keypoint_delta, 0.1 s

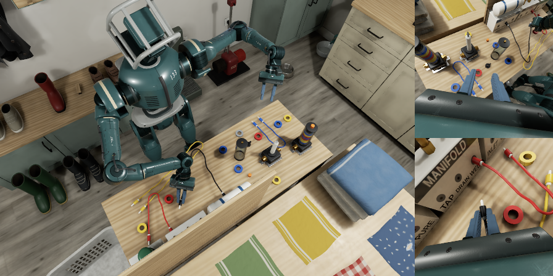R -141 1223 361, -12 75 -66, -98 0 18, 13. L 274 999 793, -13 77 -63, -98 -1 20, 35. Base. Camera 1264, -1 87 50, 100 1 0

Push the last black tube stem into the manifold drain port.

R486483494510499503535499492 L500500500 B500500500
